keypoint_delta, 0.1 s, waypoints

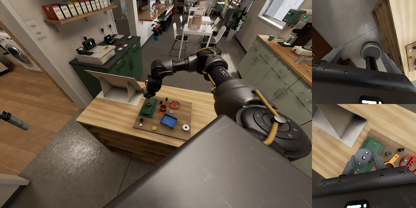R -58 544 558, -24 87 44, 88 0 47, 47. L -542 352 154, 0 100 0, 82 0 57, 110. Head -35 49. Camera 712, 0 76 65, 100 0 0

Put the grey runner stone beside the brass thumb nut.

R500477497508500506492500496 L500499499 E503499
